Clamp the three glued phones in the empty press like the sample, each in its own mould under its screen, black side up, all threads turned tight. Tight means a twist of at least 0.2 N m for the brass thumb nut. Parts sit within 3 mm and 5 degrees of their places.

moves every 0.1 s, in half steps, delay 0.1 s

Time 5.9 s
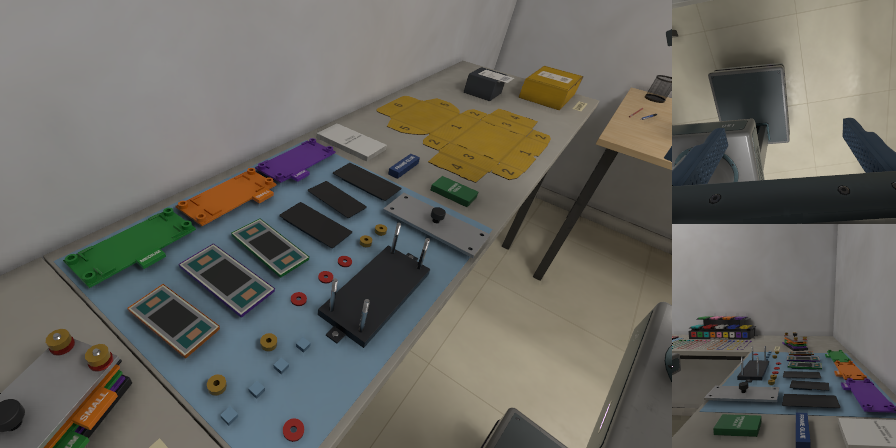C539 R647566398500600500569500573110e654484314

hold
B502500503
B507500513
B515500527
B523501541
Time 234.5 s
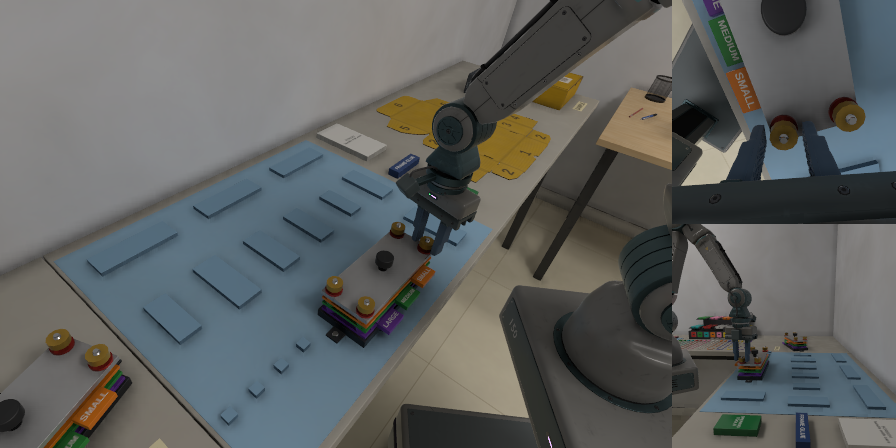C539 R549615383500600500422500562034e588488345

R500500500500374500500
R500500500500382500500
R500500500500424500500
R500500500500468500500e499500496
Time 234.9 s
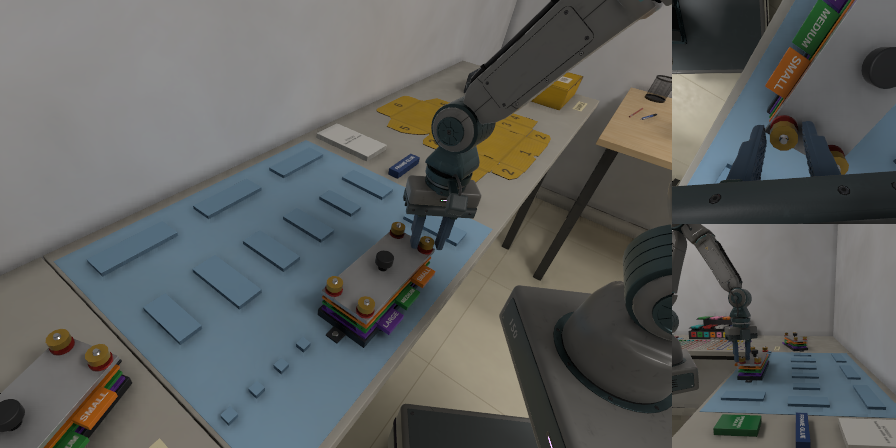C539 R549615383500600500400500491034e589488347

hold
hold
hold
R500500500500506500479
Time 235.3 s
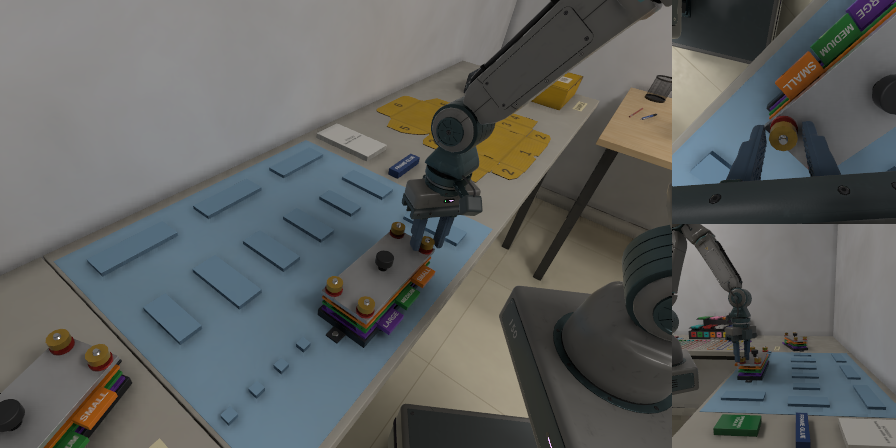C539 R549615383500600500403500477034e589488346

R500500500500516500500
R500500500500554500500
R498500501500594500500
R498500501500616500500
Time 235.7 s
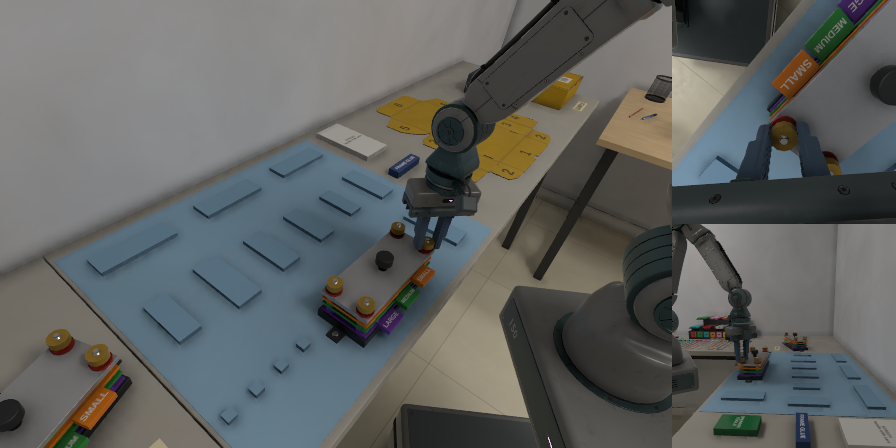C539 R549615383500600500400500502023e589488346

R500500500500620500500
R500500500500622500500
R501500502500622500500
R501500502500622500500
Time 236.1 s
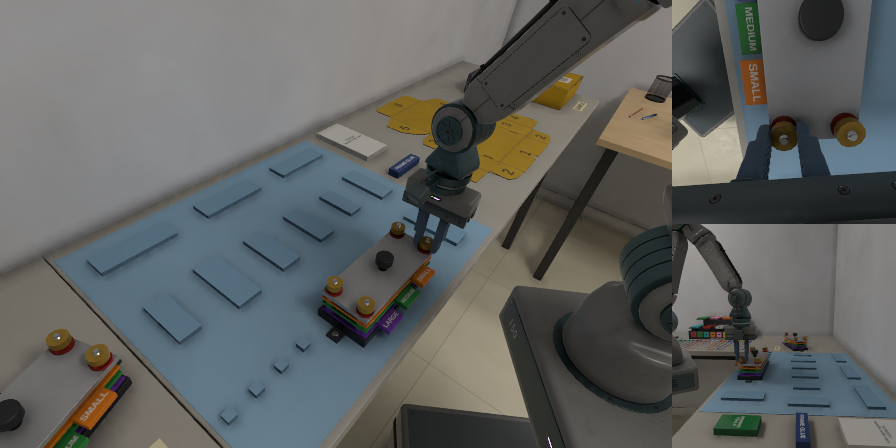C539 R549616383500600500435500576023e587488344

R501500502500622500500
R501500502500622500500
R501500502500622500500
R501500502500622500500e486502483
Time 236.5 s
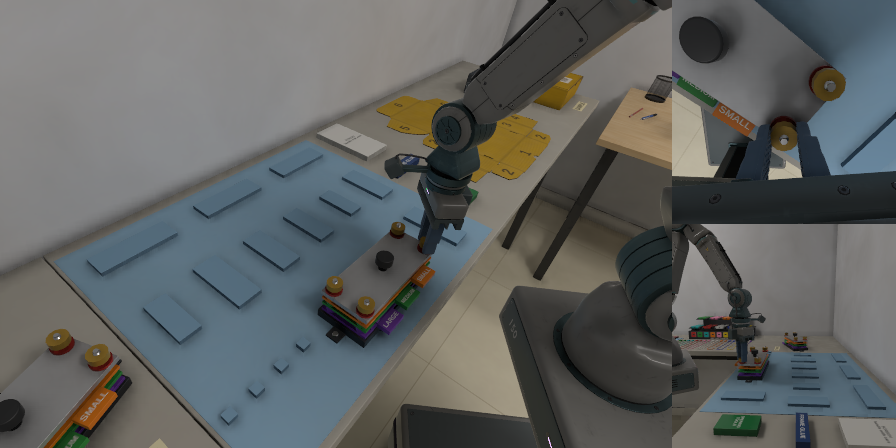C539 R549616383500600500505500600023e586488343

R500500500500622500500
R500500500500620500500
R500500500500620500500
R500500500500622500500
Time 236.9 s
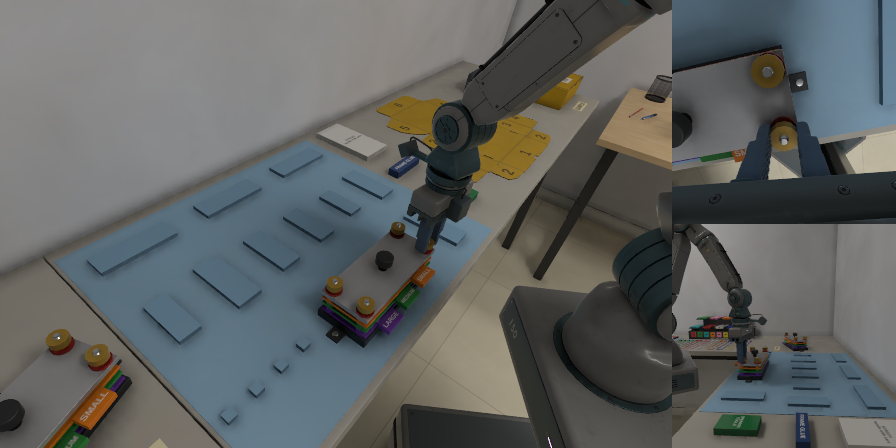C539 R549616383500600500585500553023e583489339

R501500502500622500500
R501500502500622500500
R501500502500622500500
R500500500500622500500e471508469
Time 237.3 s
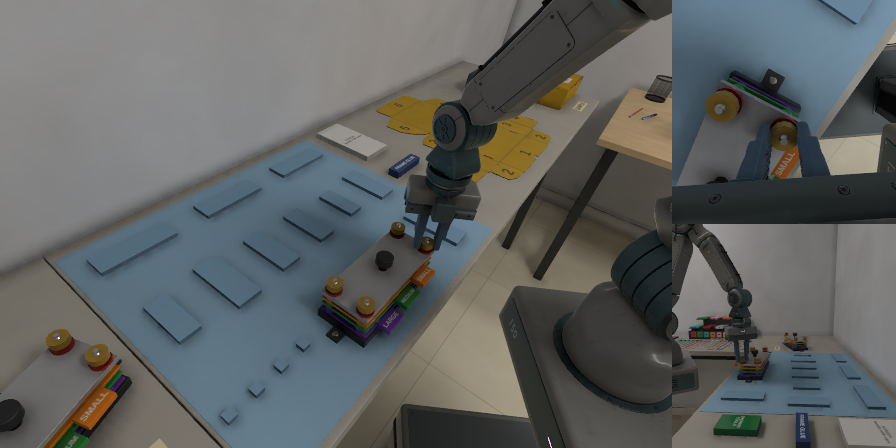C539 R549616383500600500598500481023e580489336

R500500500500620500500
R500500500500620500500
R500500500500622500500
R501500502500622500500
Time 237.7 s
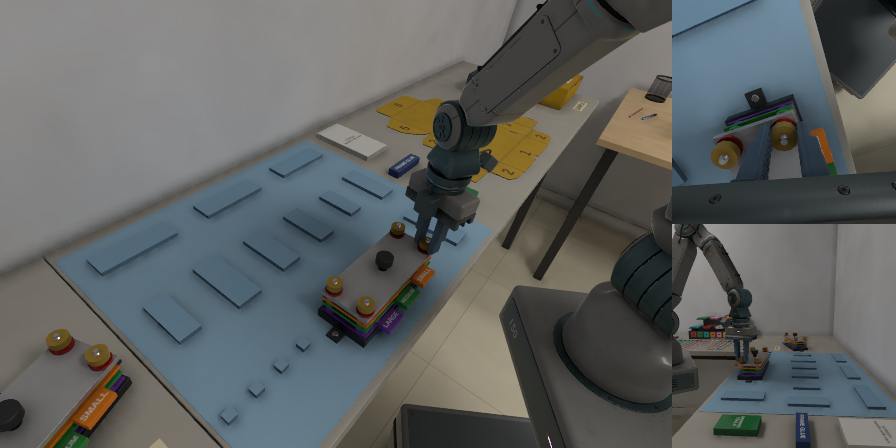C539 R549616383500600500540500408023e573492328

R501500502500620500500
R501500502500620500500
R501500502500622500500
R501500502500622500500
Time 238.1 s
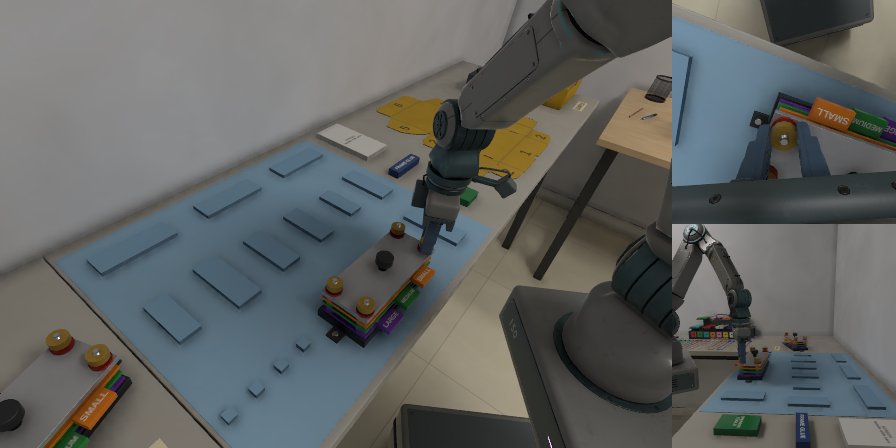C539 R549616383499600500467499406023e566496321

R501500502499614498500
R501500502500574497500
hold
R501500502502506499500
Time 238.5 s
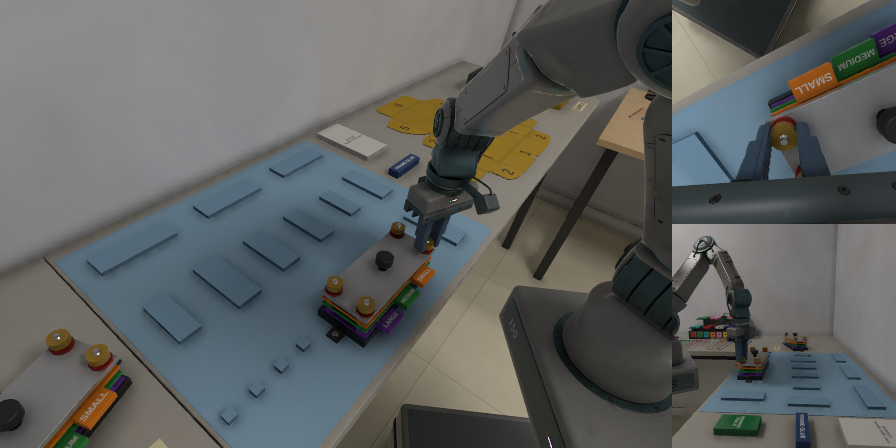C539 R549616383500600499411499453023e555505312

hold
R501500502500510500500
R501500502500548500500
R501500502500584500500
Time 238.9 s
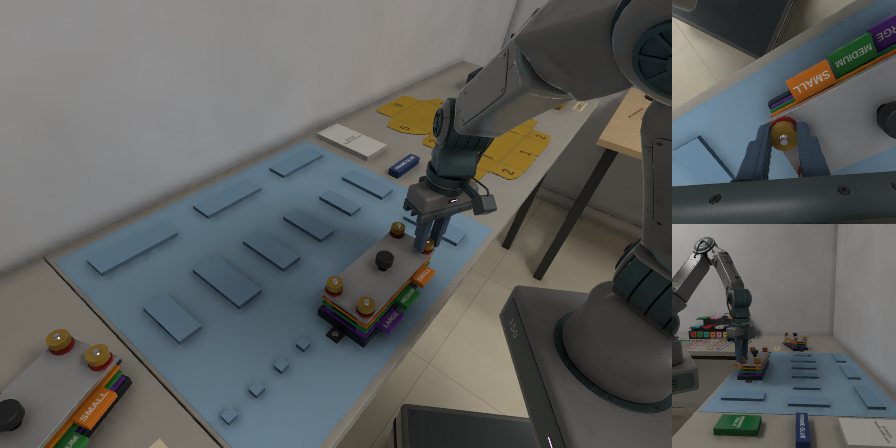C539 R549616383499600499409499458023e554506311

R501500502500570500500
R501500502500534500500
hold
hold
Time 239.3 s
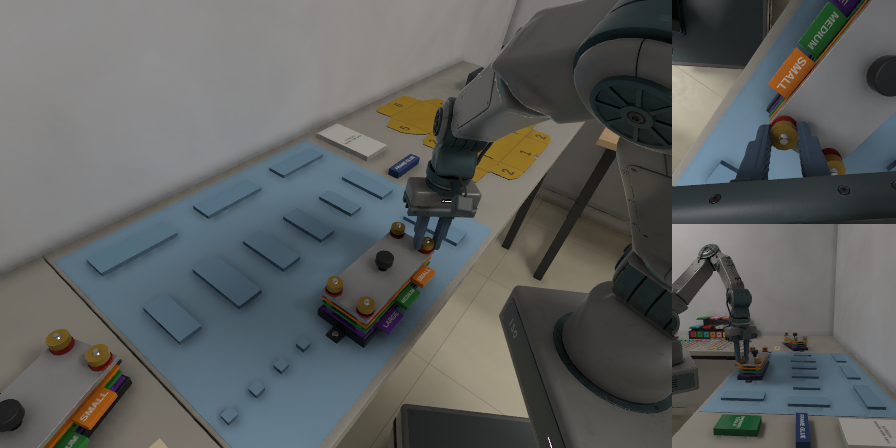C539 R549616383499600500400499493024e550510308

R500500500500504500526
hold
hold
hold
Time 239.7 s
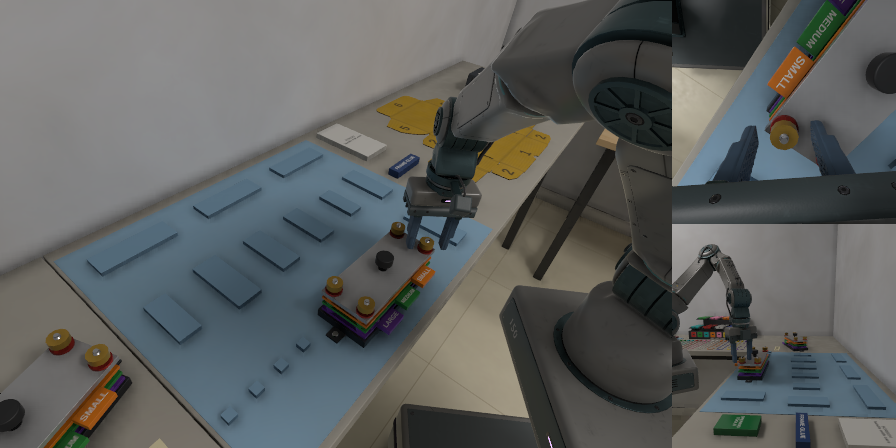C539 R549616383499600500400499495050e550510308

R500496500
R501482502e492514481
R501464502e487524466
R500446500e486532456
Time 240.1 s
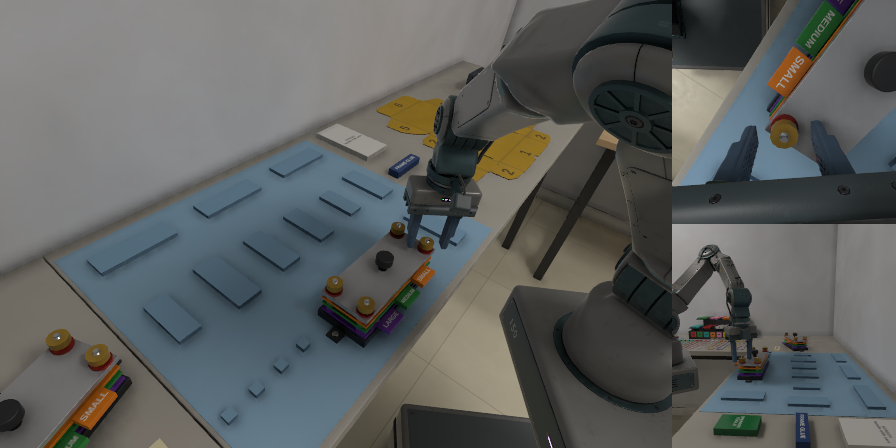C539 R549613383499600500400499495050e549513305

R500430500e484538453
R500416500e475550456
R500408500e467554465
R500422500e469548479
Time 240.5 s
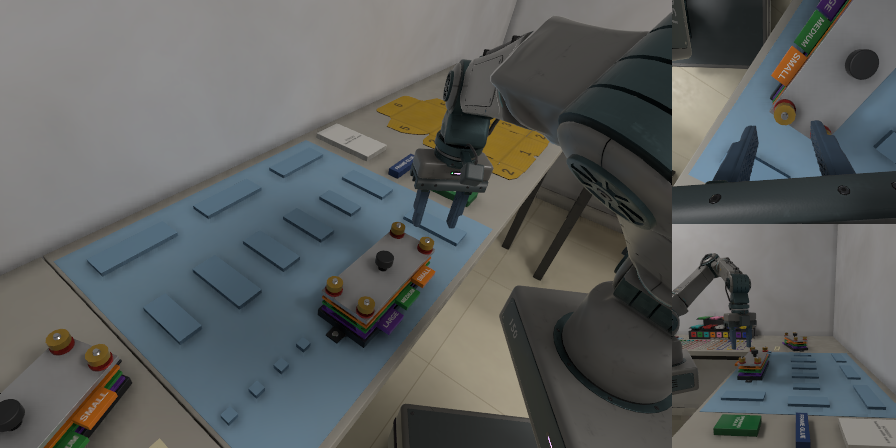C539 R549598383499600500400499495050e544522296

R500444500499500498500e474536494
R501470502e484520500
hold
hold
